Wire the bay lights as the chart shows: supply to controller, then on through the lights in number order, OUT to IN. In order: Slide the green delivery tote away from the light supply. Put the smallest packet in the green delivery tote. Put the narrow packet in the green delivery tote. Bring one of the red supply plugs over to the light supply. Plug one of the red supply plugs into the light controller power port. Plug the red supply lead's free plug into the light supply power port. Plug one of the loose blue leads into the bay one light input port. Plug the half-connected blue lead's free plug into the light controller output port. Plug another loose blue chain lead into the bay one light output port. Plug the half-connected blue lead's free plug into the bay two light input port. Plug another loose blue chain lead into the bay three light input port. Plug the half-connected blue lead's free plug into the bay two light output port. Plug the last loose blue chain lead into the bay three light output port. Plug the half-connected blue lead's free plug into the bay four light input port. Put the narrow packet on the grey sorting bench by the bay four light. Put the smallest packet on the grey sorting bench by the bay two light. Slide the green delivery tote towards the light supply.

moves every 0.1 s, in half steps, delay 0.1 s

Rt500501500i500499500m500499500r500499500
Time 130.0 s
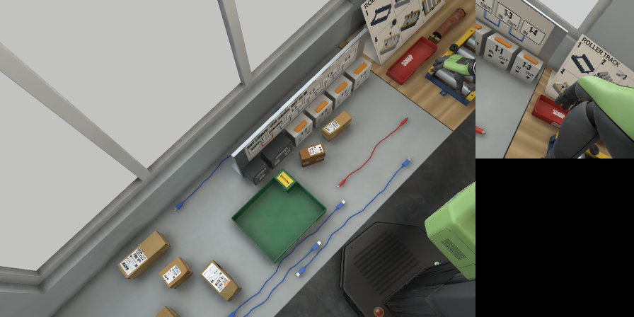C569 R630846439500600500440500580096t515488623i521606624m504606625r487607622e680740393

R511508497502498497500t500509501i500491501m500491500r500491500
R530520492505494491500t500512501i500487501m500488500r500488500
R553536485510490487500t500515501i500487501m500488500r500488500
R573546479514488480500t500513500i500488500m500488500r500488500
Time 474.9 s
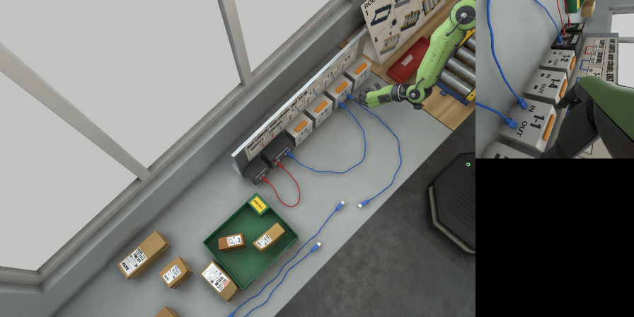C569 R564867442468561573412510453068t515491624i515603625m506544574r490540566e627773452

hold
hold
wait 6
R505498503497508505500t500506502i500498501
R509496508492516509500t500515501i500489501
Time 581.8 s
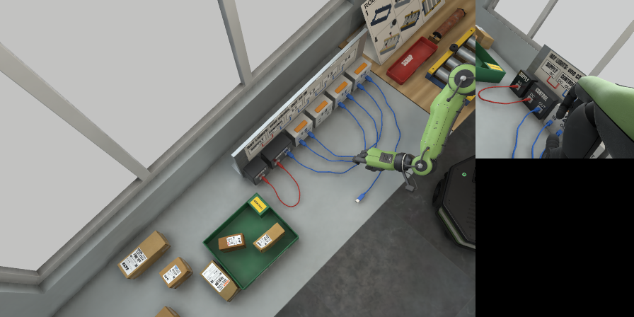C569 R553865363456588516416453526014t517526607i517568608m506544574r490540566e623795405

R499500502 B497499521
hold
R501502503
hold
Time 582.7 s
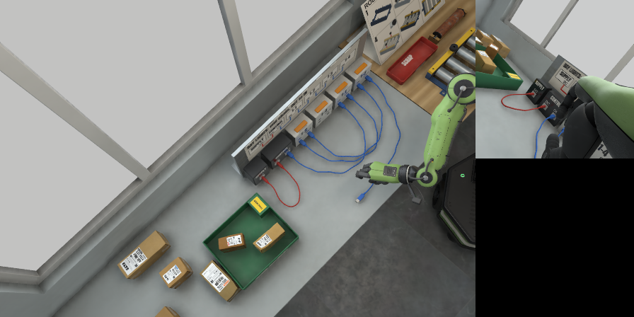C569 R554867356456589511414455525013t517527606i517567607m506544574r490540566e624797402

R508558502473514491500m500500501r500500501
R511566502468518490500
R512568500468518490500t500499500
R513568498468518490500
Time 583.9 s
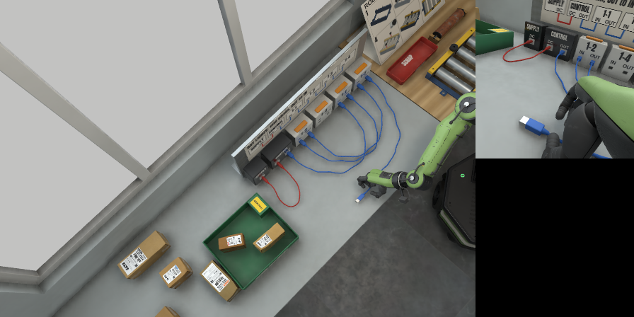C569 R560899353468592477423489563013t517527606i517567607m506544574r490540566e636820397

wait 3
R499498502
R500498504
hold
R500500500
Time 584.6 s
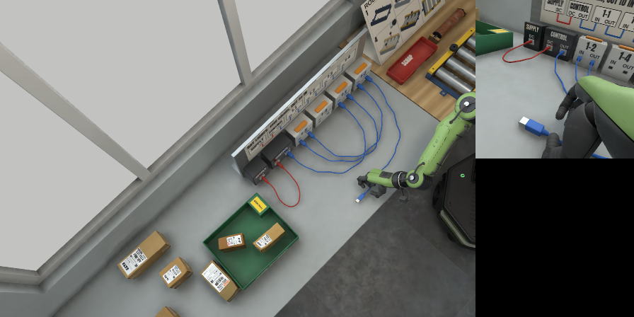C569 R560899354468592477423489563013t517527606i517567607m506544574r490540566e636819397

hold
hold
R494506494496506500500
R488512488491512499500
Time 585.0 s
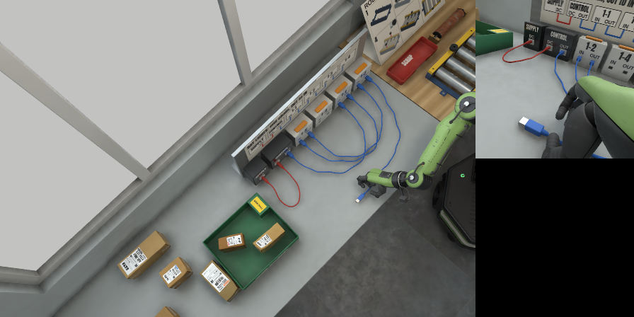C569 R560899354468592477424489564013t517527606i517567607m506544574r490540566e636820396

R482516483487516499500
R481520482484518500500
R484520484487514499500
R488518488492510498500
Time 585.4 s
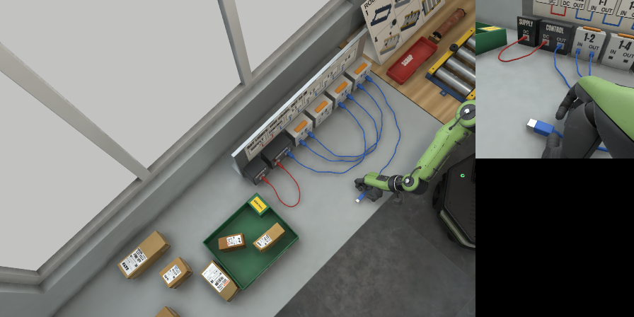C569 R556903350466590472431496573013t517527606i517567607m506544574r490540566e637824388

R491514492498504496500
R494512494
hold
R500504500
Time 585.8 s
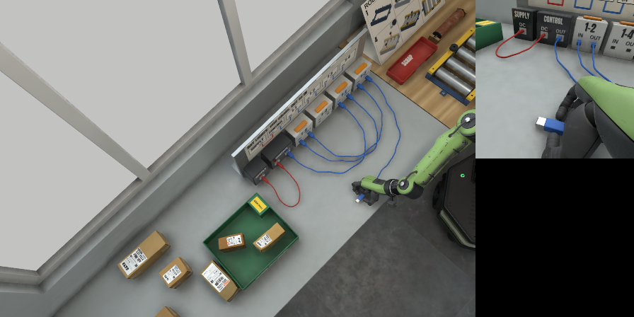C569 R554905348467590471433499574012t517528605i517567607m506544574r490540566e637825383

hold
hold
Rt500503502i500496501
Rt500504501
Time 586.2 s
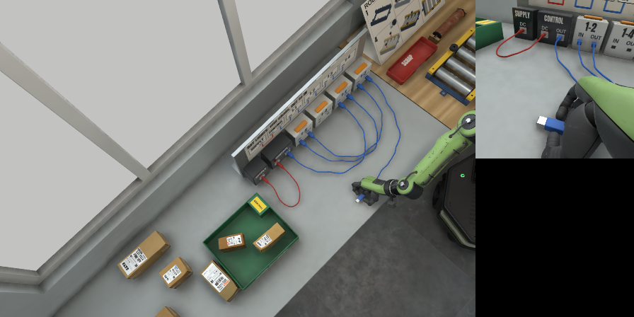C569 R554905348467590471433499574011t518529606i517566607m506544574r490540566e637826383

Ri501495501
Ri501495500
R501502503t499502500i500495500
R501490503499502502500i500495500
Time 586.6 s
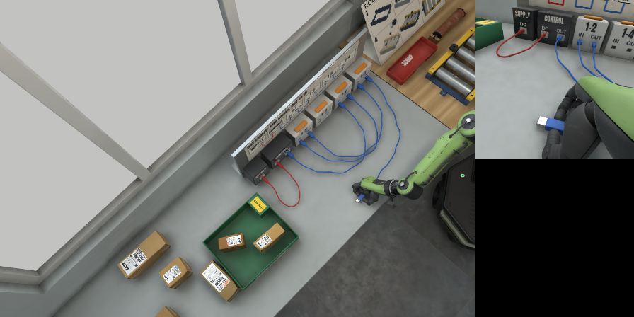C569 R554905348467590471433499574005t518532606i518560608m506544574r490540566e637825383

R501476503499502506500t500499500i500499499
R499460506500510507500t501503498i501496497m500500498r500500498
R501454510505518508500m500500497r500500497
R501448514508528507500m500500497r500500497
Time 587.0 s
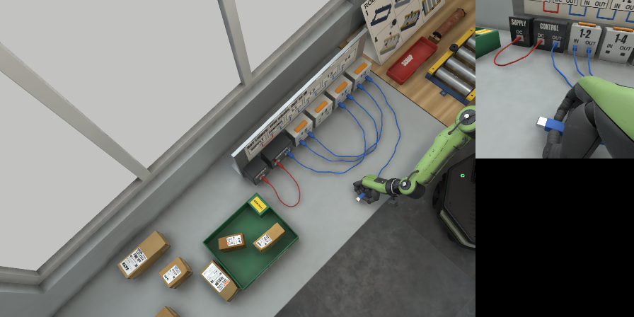C569 R554898349461588474439496579004t518533606i518559607m506544573r490540564e636823387

R500444519512534507500m500500497r500500497
R505438519512536507500m500500497r500500497
R514434520513536510500t500504498i501495498m500500497r500500497
R526436511511534509500i501494497m500500497r500500497
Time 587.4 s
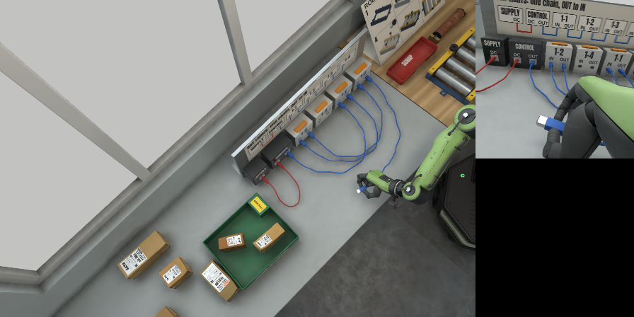C569 R555886354452587492460486591003t519533606i518559608m506544569r490540561e634821386

R534442502509530505500t500505497i501493496m500500497r500501497
R534458490505522503500t500506497i502492496m500500497r500501497
R530474485502512501500i502492496m500500497
R519488488500506500500t500508496i502490495r500501498
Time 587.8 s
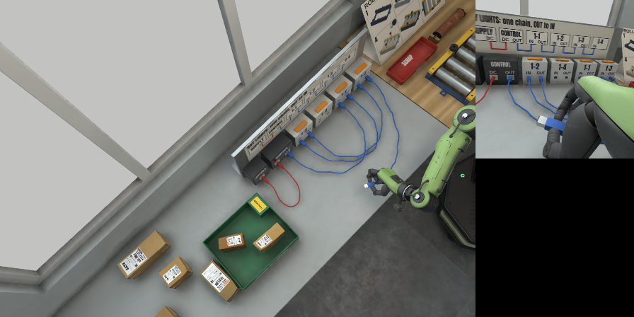C569 R561877353449586503475482595003t518533606i519559608m507544565r490541557e633820385

Rt499505498i500493497m500501498
Rt500503499i500495498r500501499
Rr500501500
hold
